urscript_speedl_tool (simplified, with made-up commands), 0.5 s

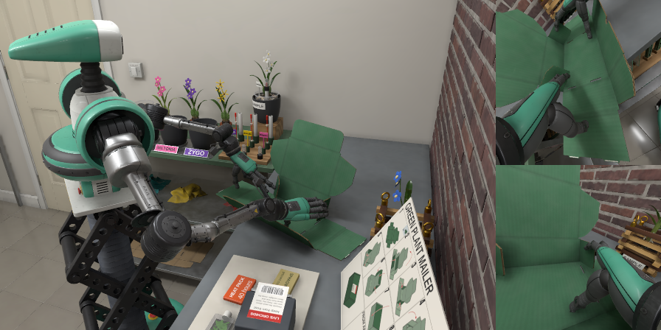R 143 763 1128, 17 83 53, 94 -30 17, 96, tips 1 -5 122, 22 128 108, 4 131 108, -12 131 104, -31 125 84. L -43 764 1326, -10 99 5, -90 -11 43, 96, tips 15 -21 125, 27 -144 97, 0 -162 90, -9 -33 67, -20 -33 62. Base. Camera 1650, -2 45 89, 100 4 0

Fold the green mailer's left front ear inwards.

right: speedl(in_tool([0.000, 0.000, 0.000, 0.00, 0.00, 0.00]), a=5)
right: rq_move(0)
right: set_thumb([0.000, 0.000, 0.000])
right: set_index([0.000, 0.000, 0.000])
right: set_middle([0.000, 0.000, 0.000])
right: set_ring([0.000, 0.000, 0.000])
right: set_little([0.000, 0.000, 0.000])
left: speedl(in_tool([0.008, 0.184, 0.006, -0.03, -0.03, 0.36]), a=5)
left: rq_move(0)
left: set_thumb([0.000, 0.000, 0.000])
left: set_index([0.000, 0.000, 0.000])
left: set_middle([0.010, 0.014, 0.022])
left: set_ring([0.000, 0.000, 0.000])
left: set_little([0.000, 0.000, 0.000])
set_base([0.000, 0.000, 0.000])
